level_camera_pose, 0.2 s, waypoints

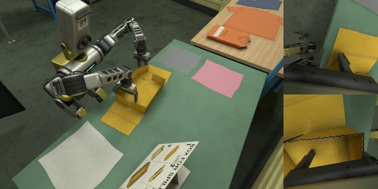R -73 789 655, 2 100 -1, -86 2 50, 108. L 23 773 935, 9 99 -6, 86 -10 -50, 46. Base. Camera 1622, 1 76 65, 100 -2 0
R482697414502600499414502550108 L506693484509599494586490450046 B500500500

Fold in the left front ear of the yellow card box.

R482700414499600501413499550105 L508694480506600496586492450051
